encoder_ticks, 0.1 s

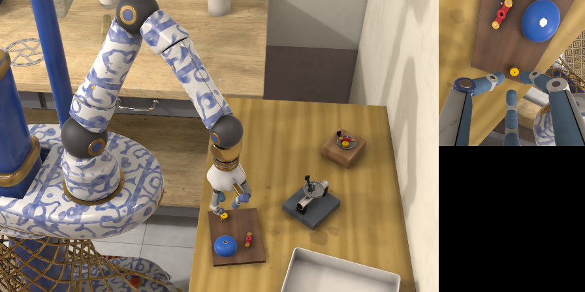R joints -55 28 -68 125 35 49 136, 426 -13 945, 0 1 -100, -99 -15 0, 28, tips 0 -22 147, 19 11 147, -19 11 147. Torso joints 535. Base. Camera 624 -995 2143, -15 69 -71, 98 21 0
1424,2361,1276,3471,2449,2608,3598,28,0,-22,147,19,11,147,-19,11,147,535,0,0,2048

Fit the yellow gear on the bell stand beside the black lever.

1429,2364,1284,3485,2453,2591,3584,27,0,-21,147,19,10,147,-19,11,147,535,0,0,2048
